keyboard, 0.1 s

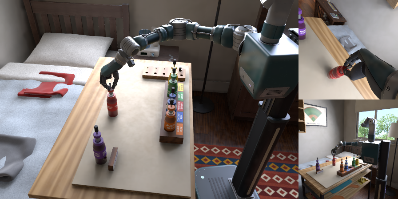R -178 741 1009, -2 100 -1, -96 -2 -28, 7, tips 15 33 124, 23 55 125, 6 55 123, -10 39 59, -21 39 54. Base. Camera 934, 1 63 78, 100 -2 0

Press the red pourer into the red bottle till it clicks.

> a1 r5 x7
